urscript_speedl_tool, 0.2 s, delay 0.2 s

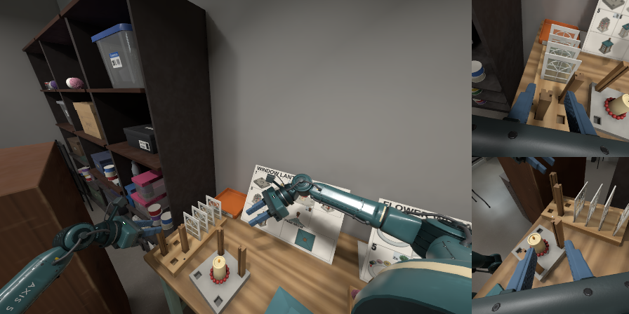R 54 410 428, -81 58 -9, -11 0 99, 42. L -292 444 417, 46 56 69, 83 1 -56, 44. Base. Head -26 23. Camera 630, 0 39 92, 100 0 0

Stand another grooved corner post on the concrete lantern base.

speedl(in_tool([0.000, 0.000, 0.000, 0.00, 0.00, 0.00]), a=5) # right
rq_move(157) # right
speedl(in_tool([-0.036, -0.007, 0.064, 0.00, 0.00, 0.00]), a=5) # left
rq_move(163) # left
set_base([0.000, 0.000, 0.00])
set_head([0.00, 0.00])
